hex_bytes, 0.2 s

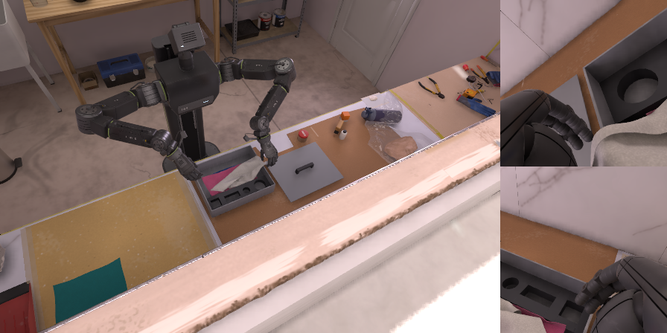R -146 1066 694, 44 86 25, 49 0 -87, 35, tips 12 15 105, 18 63 105, 3 63 105, -10 64 102, -23 65 92. L 158 1172 826, -3 100 -2, -63 0 78, 28, tips 13 -19 105, 17 -59 106, 3 -60 105, -11 -60 102, -23 -62 92. Base. Camera 1248, 6 83 56, 100 -7 0

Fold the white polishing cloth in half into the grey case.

8008008008008008008ED8008008008008008008008008008008008008008008008167FC80B81B8037F3A48800800800800800800800800800800800800800800800800800800
